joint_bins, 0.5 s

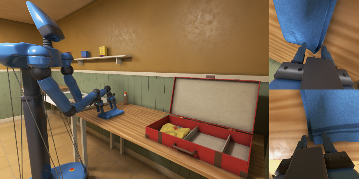R joints -56 24 91 3 -100 9, 375 242 849, 11 25 -96, 75 -66 -9, 50. L joints 28 12 110 12 -107 -153, 501 390 851, 30 -6 -95, -72 64 -27, 50. Torso joints 612. Base. Camera 614 -1194 1308, 8 98 -16, 100 -8 0

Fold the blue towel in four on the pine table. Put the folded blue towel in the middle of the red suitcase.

129 132 135 129 117 129 136 125 135 133 121 114 130 136 128 128 128 128
